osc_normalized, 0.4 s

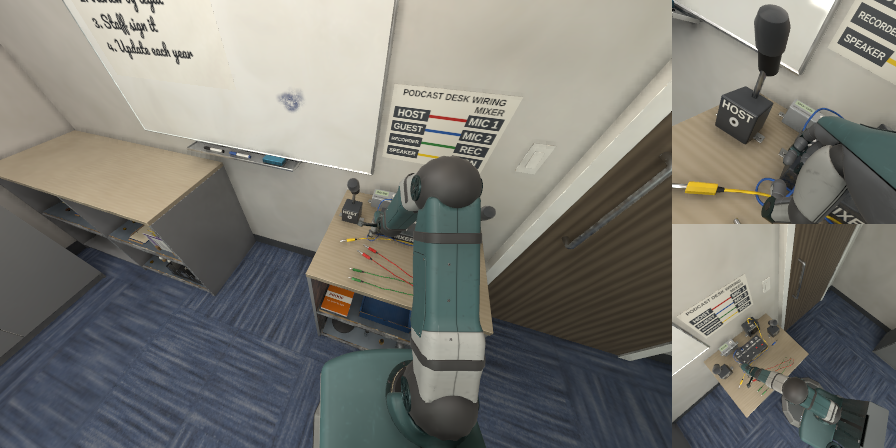R 635 13 81, 16 23 -96, 94 -33 8, 12, tips 17 28 106, 17 66 108, 7 44 74. Base. Camera 19 172 790, 67 -1 -74, -2 -100 0

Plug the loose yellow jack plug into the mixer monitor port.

[0.031, 0.238, -0.115, -0.133, 0.109, 0.264, 0.74, 0.000, 0.000, 0.000, 0.000, 0.000, 0.000, 0.000, 0.000, 0.000, 0.000, 0.000, 0.000]
